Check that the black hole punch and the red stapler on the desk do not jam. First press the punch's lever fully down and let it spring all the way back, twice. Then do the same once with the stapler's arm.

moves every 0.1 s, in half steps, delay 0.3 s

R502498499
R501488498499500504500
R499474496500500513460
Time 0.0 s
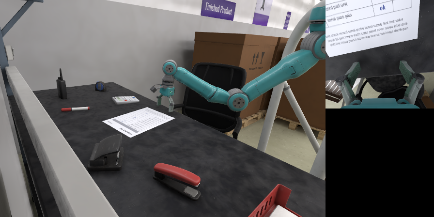C520 R509596510494600501438496578096

R497458488502500520460
R492448473502498527460
R487442454499496532460
R481442435496494535460
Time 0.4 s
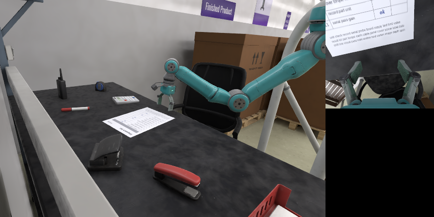C520 R508591509485599501439490578073

R479446421495494533465
R476452411492492531500
R475458407489492528500
R476464405488492524500
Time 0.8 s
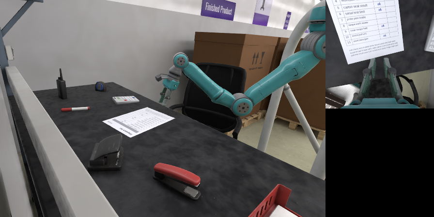C520 R504579495462592498440477577001

R476470403488490522500
R474474403487492520500
R473476402485492519500
R473478402482492518500
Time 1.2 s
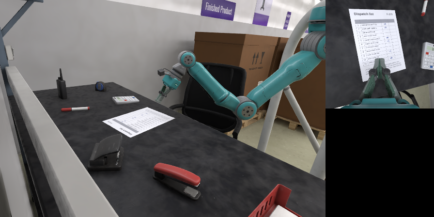C520 R498572474446583487440472575000

R475482401482492516500
R475484401483494513500
R473486402482494511500
R473488400480494510500
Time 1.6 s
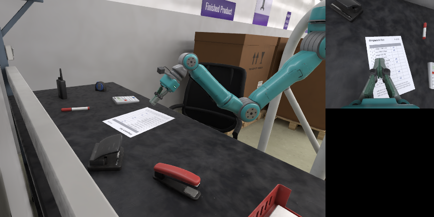C520 R492568452437573475439473575000

R473490400479494508500
R473494402479496506500
R471498402478496504500
R471500402480496502500
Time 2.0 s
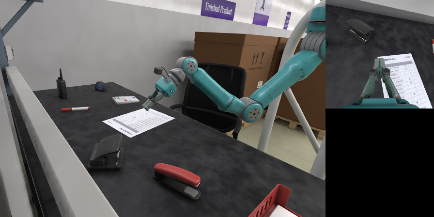C520 R486565430434565462437480575000

R473504408481498499500
R473506414480500497500
R477508428484500496500
R483510449488500495500
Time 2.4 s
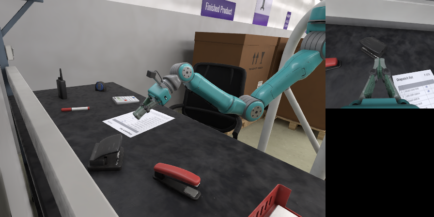C520 R480566408434558452436491576000

R489508470
hold
hold
hold
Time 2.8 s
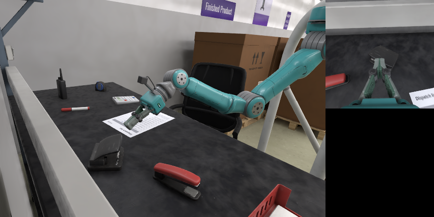C520 R476569396436555447436500577000

hold
R502496501
hold
R502494501
R503494503
R503494503
hold
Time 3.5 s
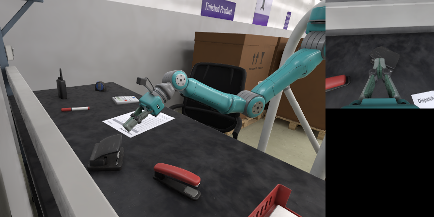C520 R476569396436555447436499577000

hold
R484510488
R466526477
R469534480
R482536489
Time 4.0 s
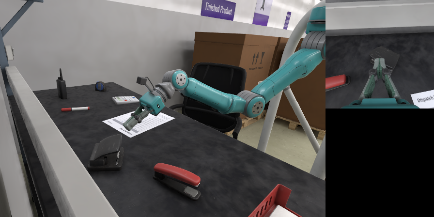C520 R475569396436555447436499577000

R496538495
R508538498
R511544501
R511544501
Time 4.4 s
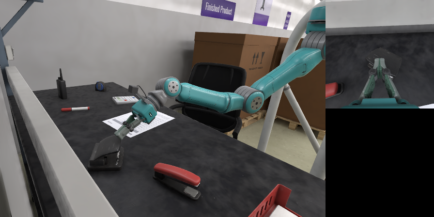C520 R469577391436555447436499577000

R507544502
R504540501501500498500
R504542501
hold
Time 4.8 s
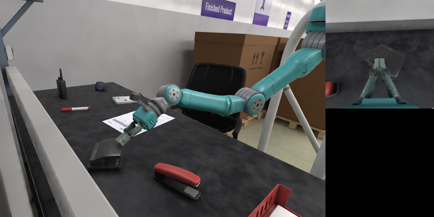C520 R471581392435553446436499577000

hold
R502526499
R500508500
R496484499
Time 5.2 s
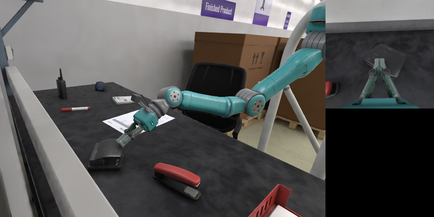C520 R471581392434552445436499577000

R491466498
R496466499
R502466499
hold
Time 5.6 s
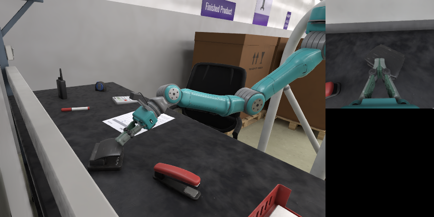C520 R470578391435554446436500577000

R502492501
R502510501
R502524501
R507534502
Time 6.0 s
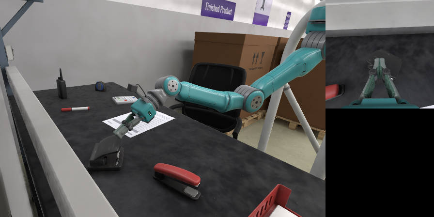C520 R469573391436555447436500577000

R509534502
R509542504
R509544502
R507542502
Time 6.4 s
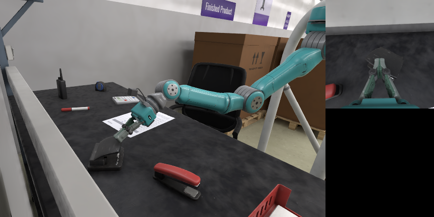C520 R470578391436555446436500577000

R505540503
R505542503
hold
hold
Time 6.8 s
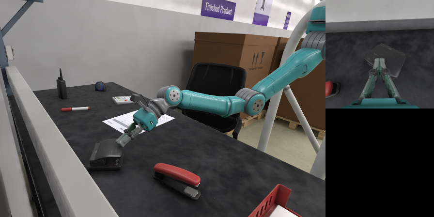C520 R471581391434552446436499577000

R501524502
R498502501
R494476500
R494456500
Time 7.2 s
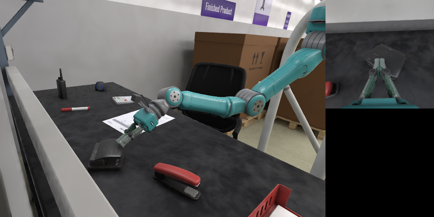C520 R471581391434552445436499577000

R510450497499500502500
R528444490496498509500
R556448477497494511500
R580458468497490511500
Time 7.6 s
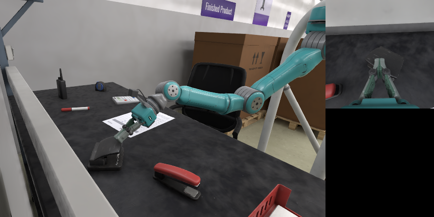C520 R469575391435554446436500577000

R595474462496490509500
R599484461497490505500
R600494458500488500500
R598500457501486498500
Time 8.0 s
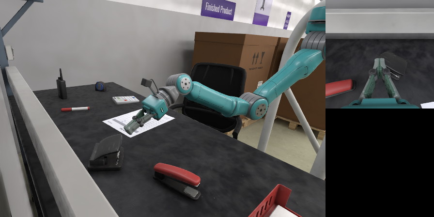C520 R486565385434547441432496573000

R597506455503486495500
R595512454504488493500
R590518453507488490500
R582522453507488490500
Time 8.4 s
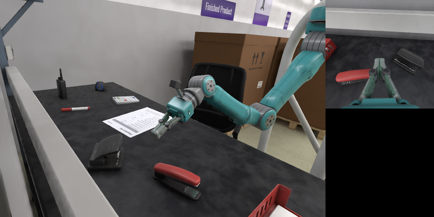C520 R504565377439548436426496567000

R564522461507490490500
R545518470505492490500
R525508484
R511502495501498498500
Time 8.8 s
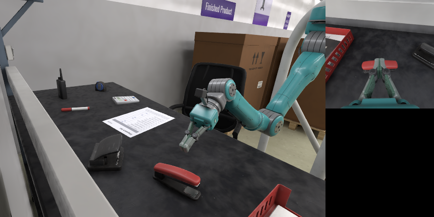C520 R523570367448555434421498561000

hold
hold
R490508486
R480520473
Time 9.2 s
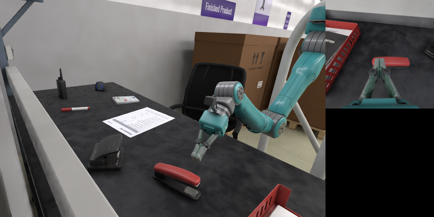C520 R527572364452558434419500559000

R483530476
R490534486
R498538494
R505538496
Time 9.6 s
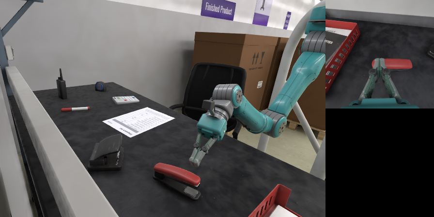C520 R524576360452558434419500559000

R506544498
R506548498
R504550499
R502550499
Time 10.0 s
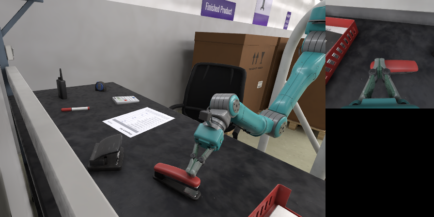C520 R524582358452557434419500559000

R502546499
hold
hold
R500528500
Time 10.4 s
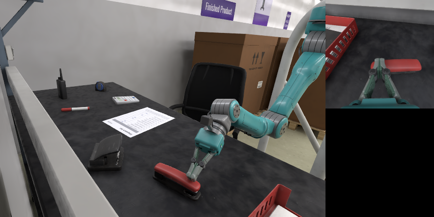C520 R524584358451555433419499559000

R499510502
R497486503
R497470503505500496540
R501456504503500497540
R506440505501500498540
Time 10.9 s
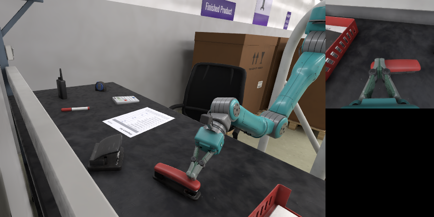C520 R524582358451556433419500559000

R511426516500500500540
R517420524500500500540
R524422533500500500540
R530432537500498500540
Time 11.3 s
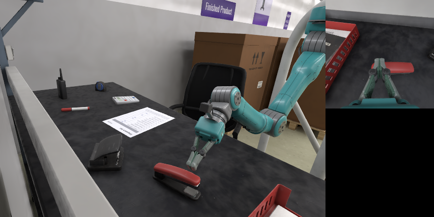C520 R524572359452559434419500559008

R527450534500498500540
R520466525500500500540
R512482513
hold
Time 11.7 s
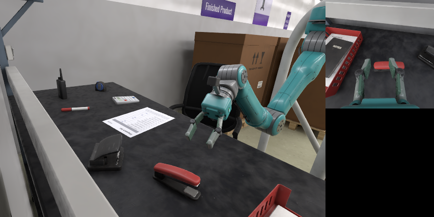C520 R529556366452558434419500558064

hold
hold
hold
hold
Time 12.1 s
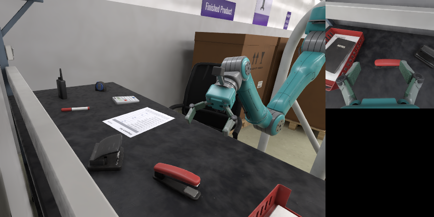C520 R531554368452558434419500559095

hold
hold
hold
hold
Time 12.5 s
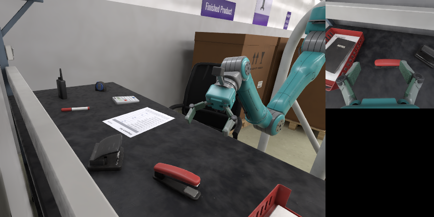C520 R531554368452558434419500559095

hold
hold
hold
hold
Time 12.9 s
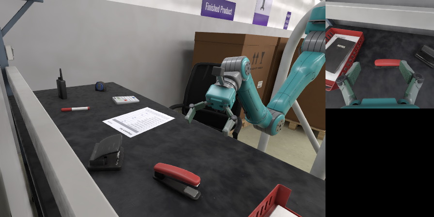C520 R531554368452558434419500559095

done
